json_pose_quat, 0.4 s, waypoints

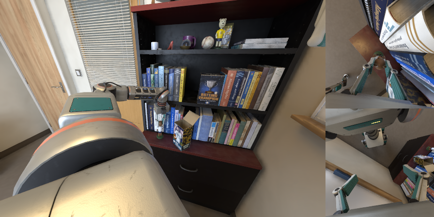R 340 46 1413, 0 0 -100, 0 100 0, 144. L 431 728 919, 3 19 -98, 100 -9 1, 36. Camera 93 80 1404, 44 78 -44, 87 -49 0
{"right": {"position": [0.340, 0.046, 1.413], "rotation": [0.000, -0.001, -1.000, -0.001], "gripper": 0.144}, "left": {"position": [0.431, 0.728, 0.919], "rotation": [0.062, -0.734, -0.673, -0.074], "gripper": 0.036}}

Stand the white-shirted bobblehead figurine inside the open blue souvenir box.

{"left": {"position": [0.432, 0.692, 1.017], "rotation": [0.044, -0.878, -0.470, -0.084], "gripper": 0.032}}
